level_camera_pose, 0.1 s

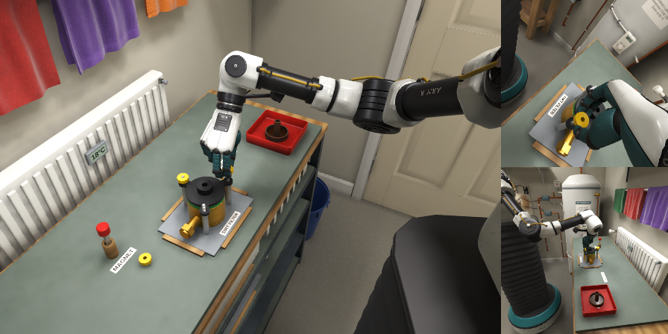R -44 608 659, 0 100 0, -32 0 -95, 19, tips 15 29 124, 24 62 125, 6 63 125, -11 43 56, -22 42 51. Base. Camera 756, 1 67 74, 100 -2 0
R489652415500600500468500405019t500500500i500500500m500500500r500500500l500500500 B500500500

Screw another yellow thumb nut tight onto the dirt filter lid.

R489652415500600500468500405004t502520494i499492497m499491496l501500500
